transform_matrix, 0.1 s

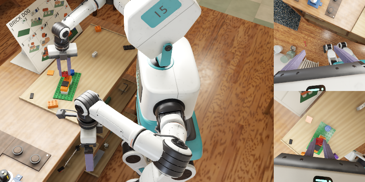R 468 -288 89, 1 0 -100, -99 -16 -1, 31. L 336 283 269, 0 0 -100, 0 -100 0, 128. Base. Camera 300 973 1338, -10 -67 -74, -99 8 7
right matrix: 0.155 -0.988 0.013 0.468 -0.988 -0.155 -0.001 -0.288 0.003 -0.012 -1.000 0.089; gripper: 0.031
left matrix: 1.000 0.000 0.001 0.336 0.000 -1.000 -0.001 0.283 0.001 0.001 -1.000 0.269; gripper: 0.128
base: 0.000 0.000 0.000

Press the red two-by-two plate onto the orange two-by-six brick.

right matrix: -0.114 -0.993 0.003 0.456 -0.993 0.114 -0.005 -0.288 0.004 -0.004 -1.000 0.077; gripper: 0.000
left matrix: 1.000 0.000 0.000 0.337 0.000 -1.000 0.000 0.283 0.000 0.000 -1.000 0.268
